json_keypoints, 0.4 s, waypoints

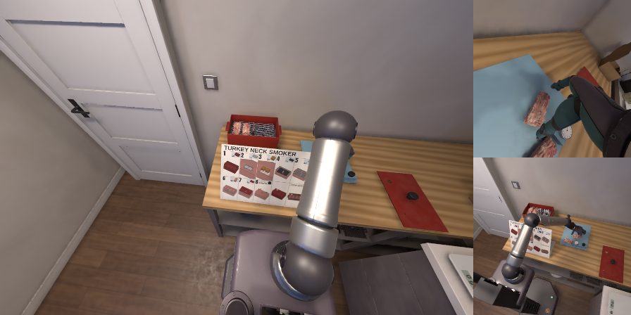R 635 -327 79, 0 0 -100, 37 -93 0, 96, tips 15 -11 123, 23 101 126, 6 105 125, -10 40 66, -21 39 60. Base. Camera 17 163 792, 60 8 -80, 13 -99 0
{"arm": {"points": [635.3, -327.4, 198.8, 614.0, -272.9, 79.0, 656.4, -380.9, 78.5], "thumb": [14.9, -11.4, 123.3], "index": [23.1, 100.9, 125.8], "middle": [6.2, 105.0, 125.2], "ring": [-10.1, 40.0, 66.1], "little": [-21.0, 39.0, 59.8]}, "base": [0.0, 0.0, 0.000]}

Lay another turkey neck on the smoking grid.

{"arm": {"points": [637.1, -326.2, 158.0, 615.7, -271.5, 38.3, 658.3, -379.4, 37.7], "thumb": [14.9, -11.5, 123.4], "index": [23.5, 105.6, 124.5], "middle": [6.1, 105.6, 125.2], "ring": [-10.1, 39.9, 66.1], "little": [-21.0, 39.1, 59.2]}}
